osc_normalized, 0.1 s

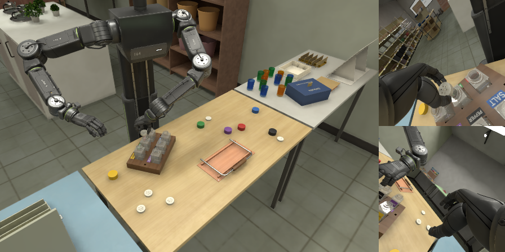R 399 -361 252, 39 32 -87, 66 56 50, 55, tips 13 6 105, 18 73 106, 3 73 105, -10 73 102, -23 75 92. L 345 -146 141, 0 0 -100, 74 67 0, 29, tips 12 -18 104, 20 -59 105, 6 -60 106, -8 -36 47, -18 -35 43. Base. Camera 1330 -464 970, -68 40 -61, 49 87 2

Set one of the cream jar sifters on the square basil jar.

[0.000, 0.000, 0.000, 0.000, 0.000, 0.000, -0.37, 0.000, 0.000, 0.000, 0.000, 0.000, 0.000, 0.000, 0.000, 0.000, 0.000, 0.000, 0.000, 0.000, 0.000, 0.000, 0.001, 0.004, -0.016, 0.000, 0.000, 0.000, 0.65, 0.000, 0.000, 0.000, 0.000, 0.000, 0.000, 0.000, 0.000, 0.000, 0.000, 0.000, 0.000, 0.000, 0.000, 0.000, 0.000, 0.000, 0.000]
